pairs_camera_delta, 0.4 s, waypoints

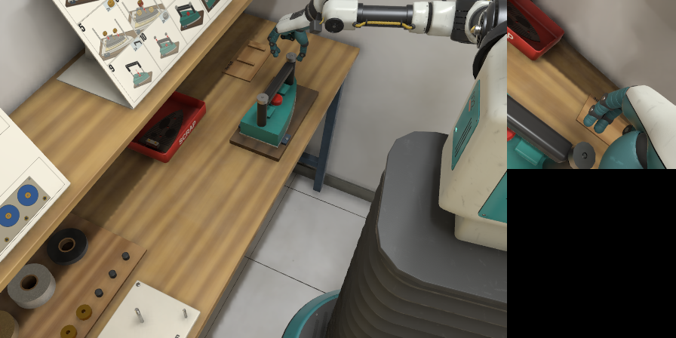R 94 -313 1333, -1 61 79, -93 -30 22, 50, tips 15 14 124, 24 79 125, 7 80 125, -10 40 66, -22 39 59. Base. Camera 1035, 1 -61 -79

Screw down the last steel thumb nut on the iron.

position x=+7 y=+2 z=-1 grip=-14 thumb thumb_x=+1 thumb_y=+8 thumb_z=+0 index index_x=+0 index_y=-8 index_z=+0 middle middle_x=+0 middle_y=-7 middle_z=+0 ring ring_x=+0 ring_y=+0 ring_z=+0 little little_x=+0 little_y=+0 little_z=+0 | base forward=+0 left=+0 turn_left=+0.0
